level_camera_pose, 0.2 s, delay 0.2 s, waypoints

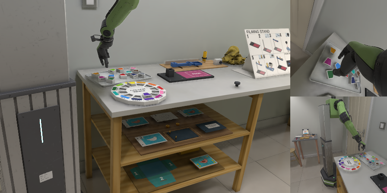R -195 385 1366, 17 99 0, -46 8 88, 28, tips 15 17 124, 15 76 125, 6 44 74, -10 40 66. Base. Camera 488, 2 38 93, 100 -6 0
R451596592517599500454508588028t500500500i500500500m500500500r500500500 B500500500

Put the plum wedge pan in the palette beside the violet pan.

R447595594515599506442504582028t499501500
